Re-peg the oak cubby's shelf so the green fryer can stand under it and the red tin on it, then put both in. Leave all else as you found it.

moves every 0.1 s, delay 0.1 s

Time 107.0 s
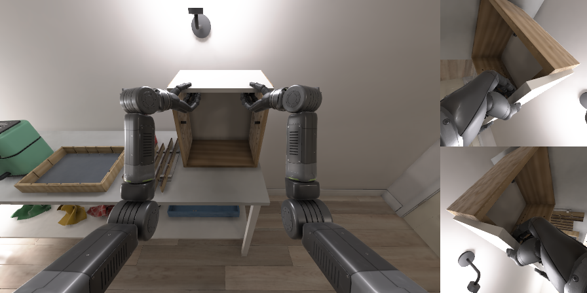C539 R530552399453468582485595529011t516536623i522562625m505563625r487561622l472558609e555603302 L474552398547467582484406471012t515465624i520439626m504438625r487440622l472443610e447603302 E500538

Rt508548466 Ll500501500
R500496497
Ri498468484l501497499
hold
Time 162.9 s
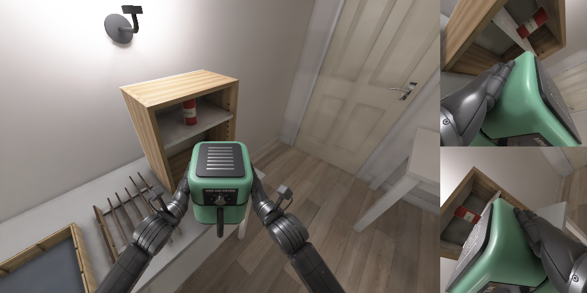C538 R510609340412509546547519586029t555604574i527643597m505653602r482645598l460623585e581637239 L493609339589508545545482413031t559397574i527356595m504346601r481354597l460377585e419636240 E500538

R483508522502505500500i502493506r503494505e469507510 L518509528501515500500r503507507
R482512529502507499500t504498501i502493507m501495506r503494505e469505517 L519512535501517500500t501502502
R482514534502509499500t502498501i502494506r503495504e471503522 L520514539501518500500t500501502m502508508r503507508l500502503
R481515534502508499500t503498501r503496503e473501524 L521515538501518500500i500501502r503508509
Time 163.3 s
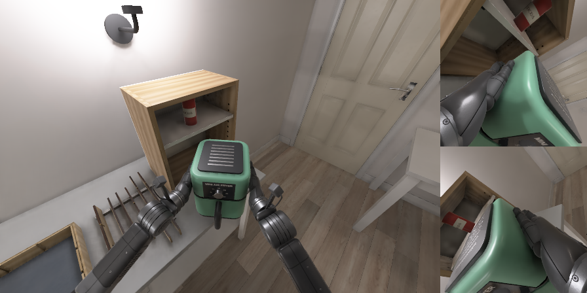C538 R511614349418509556557518580029t556604575i527643597m504653603r482644598l460622586e572639240 L494614350594508533534482408030t557396574i528357594m504345600r482354596l460377584e411631253 E500538

R481514530502507500500t501499502i502495505m502496505r503497501e476499523 L521514531502516500500i499501503
R481511521502504500500m502496504r503498500e484498520 L520511520502513500500m502509509
R482509511t503498502m502494506r503498500l500499500e495498516 L519508506t503503503r504509509
R483509504m502494505r502497501e501498513 L520507497502506501500i500502503m503509510l501503503
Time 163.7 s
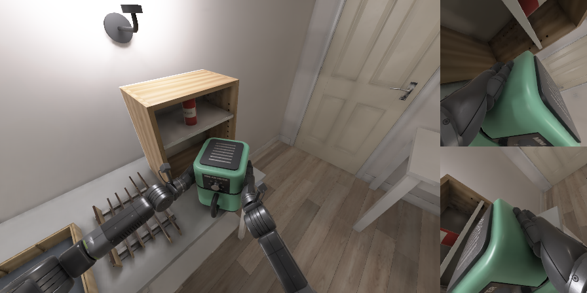C539 R512622360427509568568518571030t556604575i527643597m504654602r483645596l460623585e564640244 L494623364598507518519481404030t555396574i527356595m504346600r482354596l460376585e402616272 E500538

R483508501501496499500t502498501m501490510r501497502 L521507492i500503504m503509510
R484505500t501499501m502495505l501499502 L521503491
Rt502498501m501495504r499498502l501498503 Li500503504
Rt503498501m500495504r498498502l500499502 L519500491i499503504r503508508
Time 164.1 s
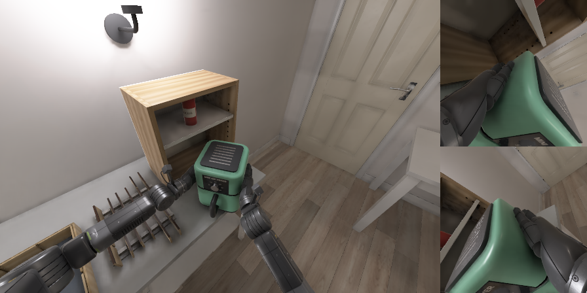C538 R512627362429509570570518569029t555604574i528643597m506653603r485644596l460623585e564640245 L494627367598508517518482403030t557397574i527356596m505346602r483355597l460378586e401615275 E500538

R480499501m499495503r498498503
Rt502498502m498495503l499500500 Lr502508508l500501501
Ri499495505m498495502r498498503 L517499490t500502502m501508509
R483498499i498495506m498494504r498498504 L512499492
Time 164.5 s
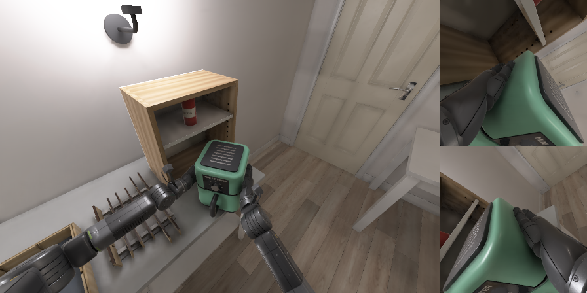C538 R512628362428509569570517570030t556604574i529644596m506653601r484644596l461623585e564640245 L494627367598509517518482403030t558397574i528356597m505347602r483356598l461378586e401614276 E500538

R487498498m498495504 L506499494t499501502i498503503r501507508l499501501
R492497497t501498502m498495505r498497504 L500498496m500507508
R496497497t500499502i498494506r499497504 L494497498t498500501i498502503m499506506l499500500
R500497496r499497504 L491497501500501499500t500500501m499507506r500506506l500499499
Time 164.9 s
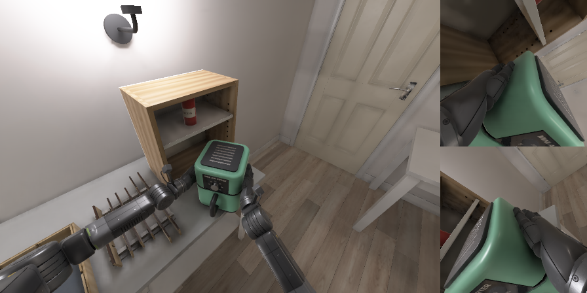C538 R512628361428509569569517570030t556604574i528644596m505653600r482645597l460623585e565639245 L494628367598509515517483403030t556397575i527358598m506348604r484356599l460379586e400612277 E500538

R504498495t502498501m499496505r499497504 L490497503500497499500t500499499i499500500m500506505r500503503
R507498495t501499501i499495505r500498503 L492497505500494499500i501498498r499500499
R510498496t500501499m500497505l500501499 L493498505500491500500i501498497m500496496r499495495
R512498497i500497503r501501498e518497500 L493498506501490500500t499499499m499492491r499494494
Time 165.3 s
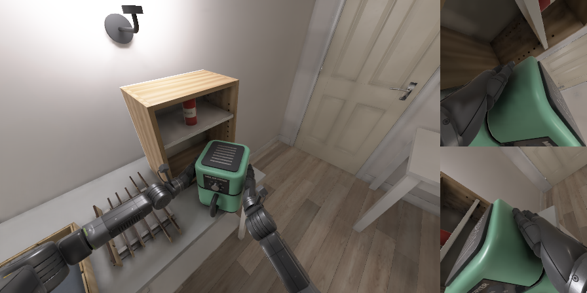C538 R514627360426509567568517572028t557602576i526640600m503650604r481643600l460622586e569639244 L491627369598507519520482404024t556397575i526358599m505357614r484361604l460378586e400613276 E500538

R513498496i501502498m501501500 L494499504500491500500m499491491r499495495
R513495494500499500500t499501499i501505495m501504496r501502497 L494494500m500493493
R514490492500498500500t500500499m501505495 L493487493t501500500m500495494r500499498
R518483488500498500500 L490478485499500499500m500497496r500500499
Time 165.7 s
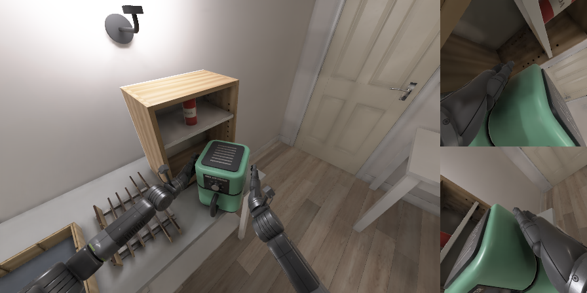C538 R518627359426509566567517572027t556604575i526640600m504650605r482644598l460623585e575638244 L488627371595508529530482406028t555396574i526357597m504350606r482355598l460378586e406622269 E500538

R522478484500497500500t499500500i500501499 L488473479m500497496
R526473480500496501500 L487466475499501499500t498499500m500497496
R528469479499495501500 L488463472499502500500t499500500e474487487
R525465479499493501500e555471500 L489461471499502499500
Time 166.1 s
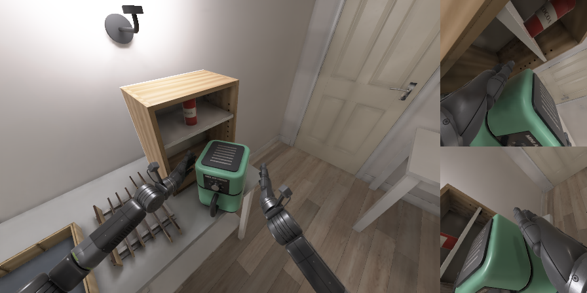C538 R526619353423509563564518575030t555604574i527643597m504653602r482645598l460623585e588634242 L483617364595507529530481407028t556396574i526357597m504349605r482355597l460378586e401621263 E500538

R518461480499489501500 L489461471499502499500
R509459483499486502500t501500500 L491461471498502499500
R501458485498484502500 L492461471498502499500
R495456486498483502500 L492461471499503499500
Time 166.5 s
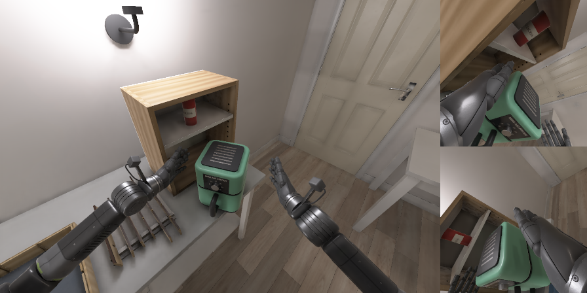C538 R534605345415508553553520582030t555604574i527643597m504653602r482645598l460623585e609621243 L479602352596507527528479406028t555396574i526357597m504350606r482355597l460378586e391616259 E500538

R493456485498484502500e538450520 L492462471499503499500
R494459486499486502500 L493464473
R494464488499488501500 L494467475499501499500
R495471491499491501500 L495474481499501499500
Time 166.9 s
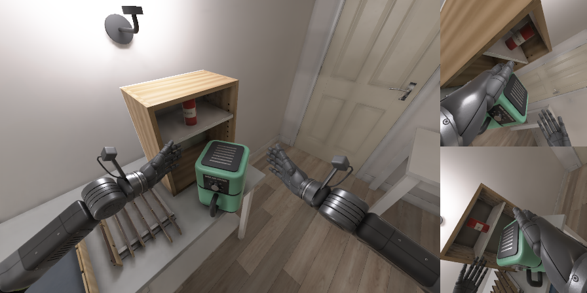C538 R531588339406507534534524591030t556604574i527643597m504653602r482645598l460623585e624603251 L476587341597507524525477406028t555396574i526357597m504350606r482355597l460378586e384609255 E500538

R496478493499494501500 L496481486
R498488496 L498489493500501500500
hold
R500499500500499500500
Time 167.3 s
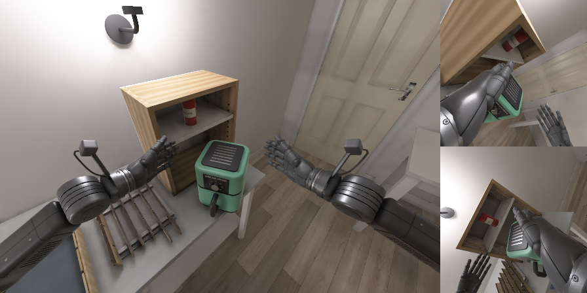C538 R529579335403506525526525593030t556604574i527643597m504653602r482645598l460623585e628594254 L474579335597506523524475406028t555396574i526357597m504350606r482355597l460378586e380605254 E500538

hold
hold
hold
B500499501
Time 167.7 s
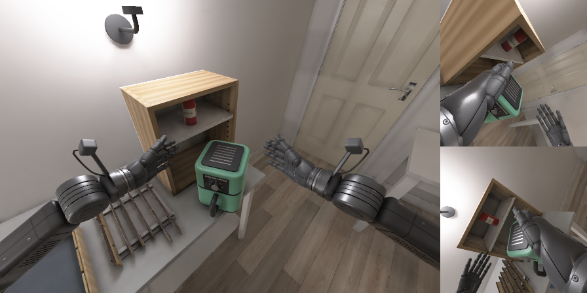C538 R529579335403506524525525594030t556604574i527643597m504653602r482645598l460623585e628594254 L474579335597507523524476406028t555396574i526357597m504350606r482355597l460378586e380604254 E500538

B501495505
L500499500 B501489511
B502482518
B503475524
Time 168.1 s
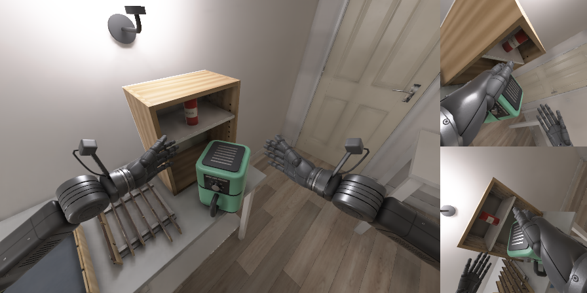C538 R530579335403507524525525594030t556604574i527643597m504653602r482645598l460623585e629594253 L474579335597506523524476406028t555396574i526357597m504350606r482355597l460378586e380604255 E500538

B504469530
B505464535
B506458542
B507453547
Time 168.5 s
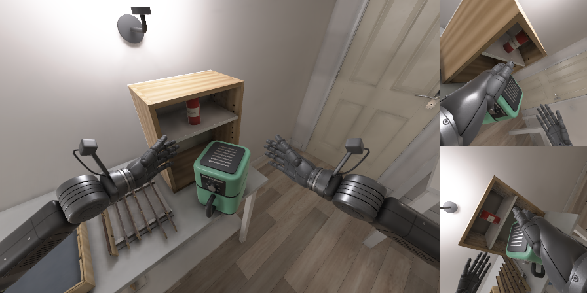C538 R530579335403506524525525594030t556604574i527643597m504653602r482645598l460623585e627593252 L474579335597506523524476406028t555396574i526357597m504350606r482355597l460378586e379604256 E500538

B508449551
B509445555
B510441559
B510437563
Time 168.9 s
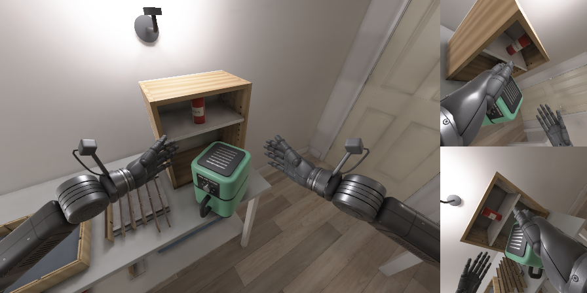C538 R530579335403506524525525594030t556604574i527643597m504653602r482645598l460623585e626594251 L474579335597506523524476406028t555396574i526357597m504350606r482355597l460378586e378604257 E500538

B510435565
B511431568
B512431568
B512430569
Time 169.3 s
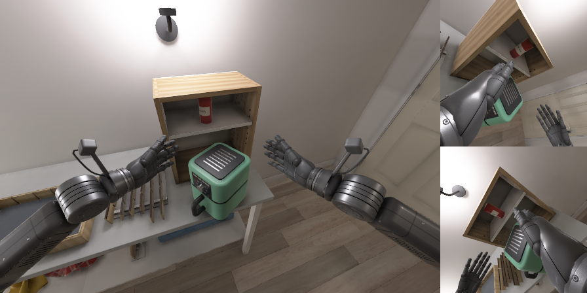C538 R529579335403506524525525594030t556604574i527643597m504653602r482645598l460623585e625594251 L474578335597506523524476406028t555396574i526357597m504350606r482355597l460378586e377604258 E500538

B512430570
B512430570
B512432568
B511432568
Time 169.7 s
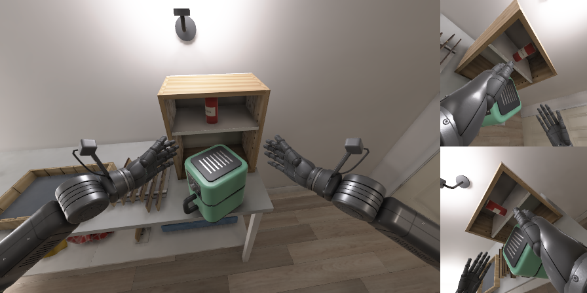C538 R529579335403506524525525594030t556604574i527643597m504653602r482645598l460623585e625594251 L474578335597507523524476406028t555396574i526357597m504350606r482355597l460378586e377604257 E500538

B511434566
L499500501 B510436564
B510441559
B509444556
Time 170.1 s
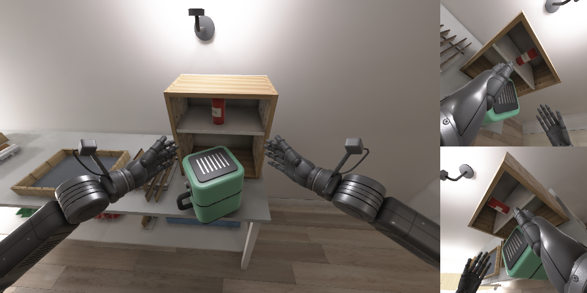C538 R529579335403506524525525594030t556604574i527643597m504653602r482645598l460623585e625594252 L474578335597507523524476406028t555396574i526357597m504350606r482355597l460378586e377604257 E500538

B508447552
B507452547
B506458542
B505463538
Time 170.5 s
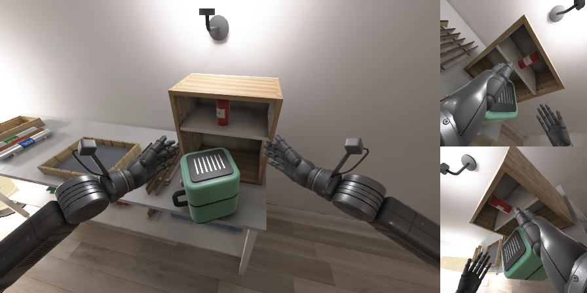C538 R529579335403506524525525594030t556604574i527643597m504653602r482645598l460623585e625594252 L474579335597507523524476406028t555396574i526357597m504350606r482355597l460378586e377604256 E500538

B504469531
B503474525
B503481519
B502487513
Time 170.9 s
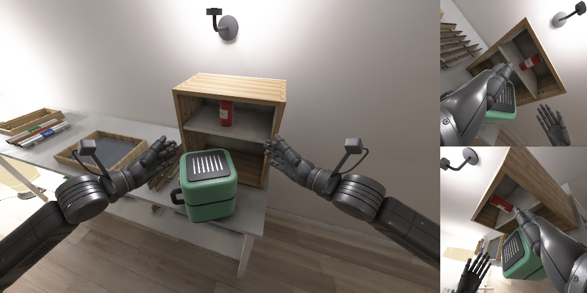C538 R529579335403506524525525594030t556604574i527643597m504653602r482645598l460623585e626594253 L474579335597507523524476406028t555396574i526357597m504350606r482355597l460378586e378604255 E500538

hold
hold
hold
hold
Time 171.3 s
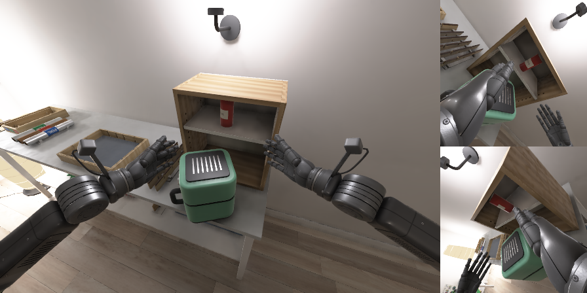C538 R529579335403506524525525594030t556604574i527643597m504653602r482645598l460623585e627594254 L474579335597507523524476406028t555396574i526357597m504350606r482355597l460378586e379604254 E500538

hold
hold
hold
hold
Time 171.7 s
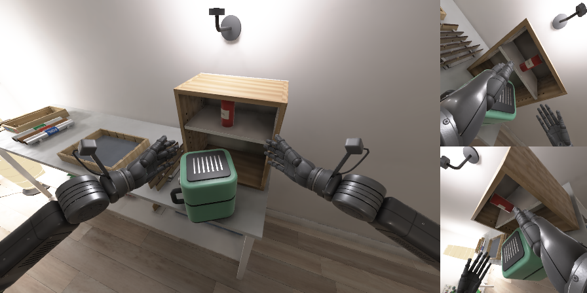C538 R529579335403506524525525594030t556604574i527643597m504653602r482645598l460623585e628594254 L474579335597506523524476406028t555396574i526357597m504350606r482355597l460378586e380604254 E500538

hold
R496508502 L496508498500499500500
R492518504501499500500 L492517495501498500500
R488531506502499500500 L487529492502496500500
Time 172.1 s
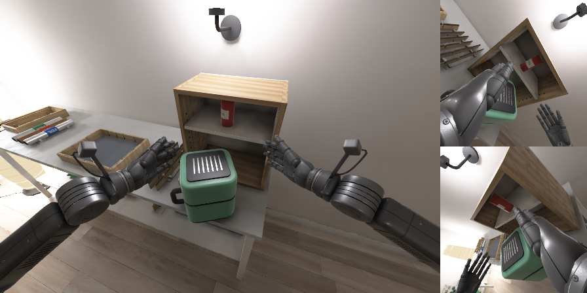C538 R529581336403506524525525594030t556604574i527643597m504653602r482645598l460623585e628594254 L473581334597506524525476406028t555396574i526357597m504350606r482355597l460378586e380604253 E500538

R485538508503499500500 L484536489503495501500
R482545509504499499500 L485543485503493501500
R481548510504499499500 L488545481503492500500
R481549510504499499500 L495546477503491500500
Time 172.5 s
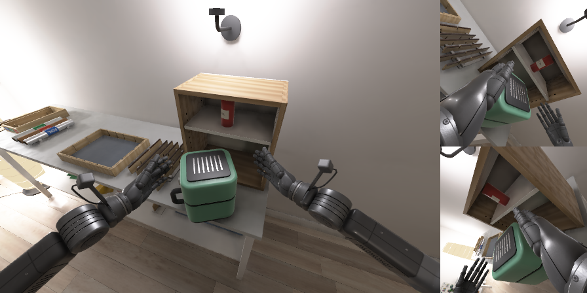C538 R523596339403506522523520595030t556604574i527643597m504653602r482645598l460623585e621606254 L468595330595506531532480407028t555396574i526357597m504349606r482355597l460378586e380609238 E500538

R482548511504499500500 L502545475503491501500
R483546510503499500500 L513541478503491501500
R485542509503499499500 L520536482503492501500
R488534508 L521527488503494501500
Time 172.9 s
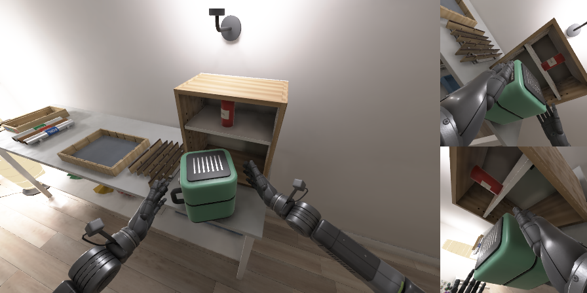C538 R515615343402505521521515597030t556604574i527643597m504653602r482645598l460623585e611617253 L469613321590505543543484411028t555396574i526357597m504349606r482355597l460378586e395621215 E500538

R491524507502500500500 L517518492502496500500
R495512504501500500500 L510509497501498500500
L504504500500499500500
R500500501
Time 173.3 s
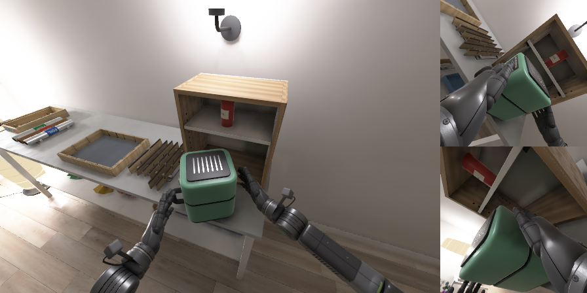C538 R512624345402505520521513597030t556604574i527643597m504653602r482645598l460623585e605622253 L475619318588504548548487413028t555396574i526357597m504349606r482355597l460378586e411627205 E500538

hold
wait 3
L499500501
hold
hold
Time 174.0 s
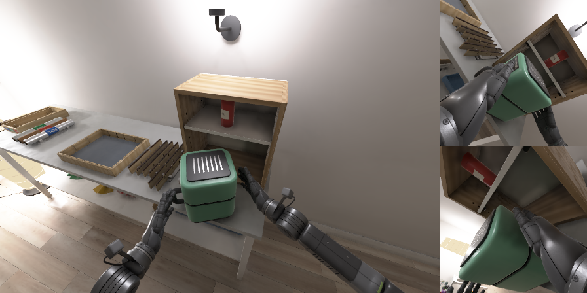C538 R512624345402505520521513597030t556604574i527643597m504653602r482645598l460623585e605622253 L475619318588504548548487413028t555396574i526357597m504349606r482355597l460378586e411627205 E500538

hold
R495504507 L503505509
R491509513 L506510516
R487513517 L509513521500499500500
R486513517 L510513520
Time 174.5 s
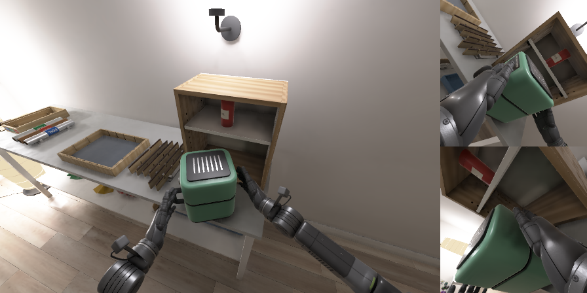C538 R510626348402505520521513597030t556604574i527643597m504653602r482645598l460623585e603623256 L476622322588504548548487413028t555396574i526357597m504349606r482355597l460378586e412629208 E500538

R484509511 L514509516
R483504505 L517504510e514509511
R482501499 L518500505
R482500497 L519499503m500499498
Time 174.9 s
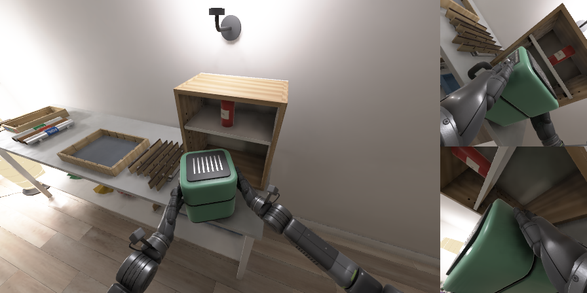C538 R504629351402505520521513597030t556604574i527643597m504653602r482645598l460623585e597626259 L481625327587505549550487414030t555396574i526357597m504346602r482355597l460378586e419633213 E500538

R483500497l500499501 L522499504m500500499r500501502
R482500497e490504504 L523499504r500501502
R483500496e495500506 L520499504t499500500i501503504
Rt500499503i500496505m500496505e497499507 Lt500501502r500504505
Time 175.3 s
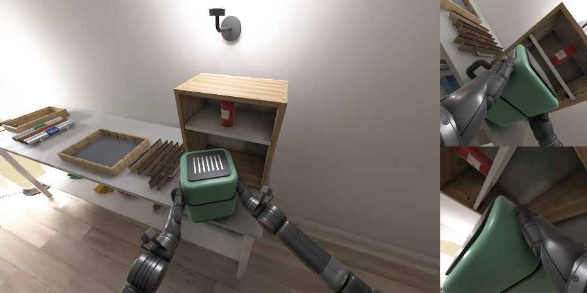C538 R501629352403506524524512596032t556605572i527647593m504657598r482648594l461624583e592629258 L485625329584506554555488417034t555395572i527352590m504341595r482350591l460375583e428636212 E500538

Ri500495506r500496505l499497503 L515499503500508497500t501501503m500505506r500505506
Rt499498504m500495506 Lt501502503i501506507m500506506r500505507l500503504
Rt501497504i500494507m500494507r500495506l499497504 Lt500502504i500506508m500507507r500506508
R485497493t500498504i500493508m500494508r500494507 L514495501i500508510r499508510l500504505
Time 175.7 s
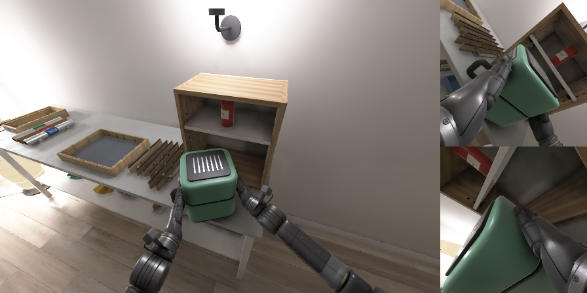C538 R501629352403506523524512596032t556605572i527646593m504656598r482648594l461624583e592628259 L485625329583507555556488418033t556395572i527352590m505341595r483350591l460375582e431636211 E500538

R484491492500496501500t500497504m500493508r500494507l499496504 L514490500501509497500t501503504m499507507r499510512
R485483490501496502500t500497504i500493508r500493508 L514483499502509497500t500503504i500509511m499510510r500511512
R485477489502496502500i500492508m500492508 L515478498503510498500t501503505i501510512m500510511r501511512
R490474482503499501500t501498504i501492509r501493508 L519475492504512498500t500503505i503511513r502512512l502504504
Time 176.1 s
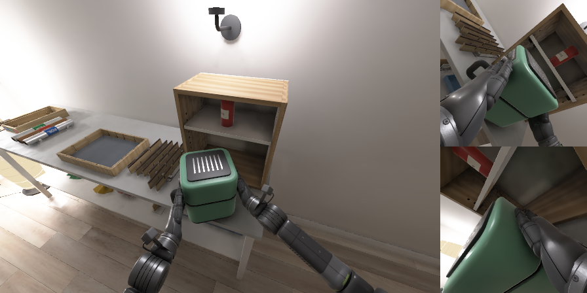C538 R501627351403506524524513596031t552605574i525645595m502655600r480647595l459623584e593628257 L485623327583507556556486418032t554395573i524352591m502343595r480352593l459376584e432636210 E500538

R497477471504502501500t501498503m502492508r503493508 L524479484505517498500t500502505i504512513m503509511l502504504
R503482463505505501500i502493508m503493508r503493508l502497504 L528484479505520498500t502503505i504513514m504509511r504510511l502504504
R505486462505506501500t506496503i503493507m503493508r504493507 L529487477505521499500i505514514m505510512r505509511
R501488467504505501500t506497502m504492508r504493508l502497504 L528489480505520499500i505514514r506510511l503504505
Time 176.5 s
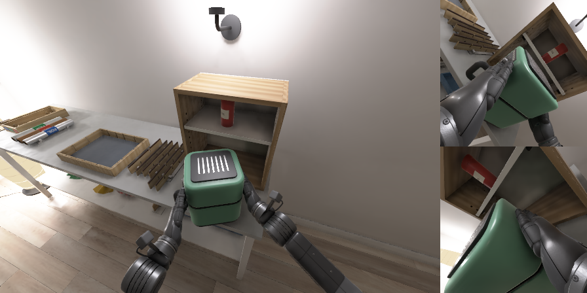C538 R507622343406505533533512593029t550605575i525644596m502654601r480646596l459623585e592632247 L489619321587506549549487414032t554396575i524354594m501344598r479354595l459378585e427635209 E500538

R497490474504502501500t508496502i503493508r504493508 L526490484505519498500t503503503i506514514m506510511r506511512
R492491482504500501500t508496502i503493507m504493508 L523491490505517498500r506511512
R487492489t508496502m504492509r504493507 Li505515514m505510511r506512512l502502503
Rt508496502i503493507r504494507l502497503 Lm505510512l502502502
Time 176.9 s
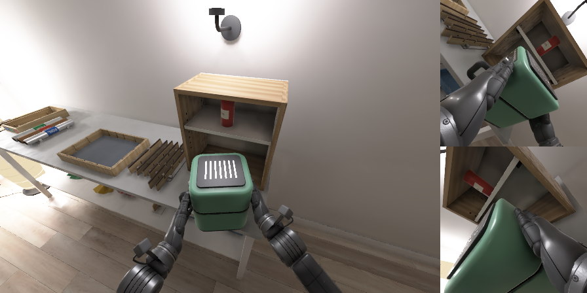C538 R512621337409505542542512590029t554604575i526644597m504654601r481645597l459623585e588635232 L492618316591506542542488410032t555397576i526355595m503345599r481354596l460378587e421633209 E500538

Li505515515m505511512
Rt506496501i503493507r504493507 Lt503502501r505512512
Rt507496502r503494506 Li505515515l501501501 B500501499
Rt505497502l501497504 Lm504512512r505512512 B502507492
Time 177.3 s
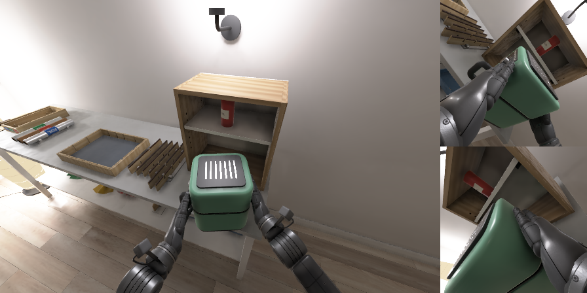C538 R512621336409505542542512590030t556603575i527643597m505654602r483646597l461623585e587635231 L492618316591506542542488410032t556397576i527355596m504345600r482355597l461379587e421633208 E500538

R483493495503495500500t505497502r502493507 Lt502501500l500501501 B505519480
Rt503498502 Li504516515l500501501 B508534465
Rt504497502r502493507 Lt501500500i504517515m504513513 B511546453
Rt503497502l501498503 Lr505513513 B514554444
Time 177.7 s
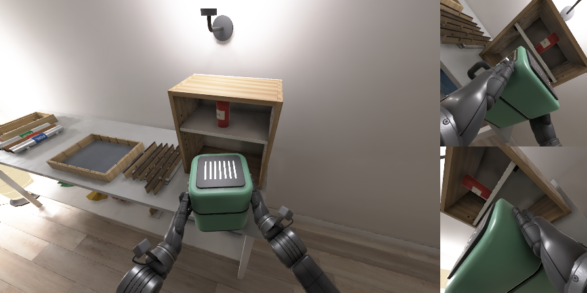C538 R511621336409504542542512590031t558603574i527643597m505654602r483645597l460623586e587635233 L490618316590507542543488410033t557398576i527355596m504345600r482354597l461379586e421633207 E500538

Rt502497502 Lt499499499i504516514l500500501 B516558440
Rt502498502l500498502 Lt500500499m505514514r506513513 B516558439
Ri501494507r501493508l500497503 Lt499500499i505517515l499500500 B515554443
Rt503498501 Lt499499500m505515514r506513512l499499499 B513546451
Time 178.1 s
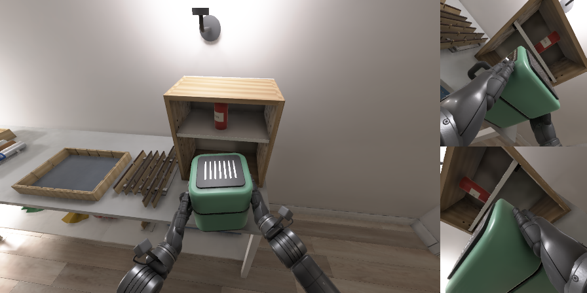C538 R512621337409505542542511590031t557603575i528643597m505654602r483645597l460623586e591635233 L492619316590506542543487410032t557397575i527356595m504345600r482354597l461378587e425633206 E500538

Rt502498501 Lm504515515l499500499 B509535463
Rt502498501m502492508r501493507 B505521477
Ri501493507l501498501 Li504517515m504515515l499499498 B502508491
Rt502498502 Lm504516515l500499499
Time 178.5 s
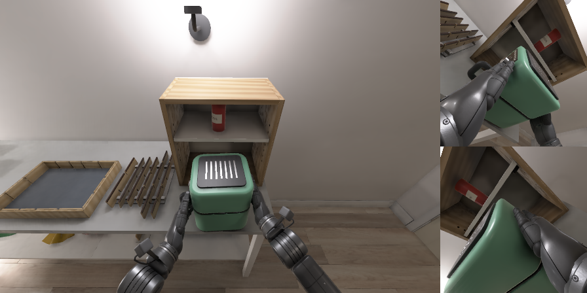C539 R513622336409506542542511590030t556603574i527643597m505653602r483645598l460622586e590635230 L493619316590506542543487410031t556396575i527356596m504345600r482355597l460378586e424633207 E500538

Rl501499501 Lr505513512
Ri501495505l501499500 Li504518516
Rr501494506l501499500 Lm504516515
Rt502499501m502492507l501500499 L515490499
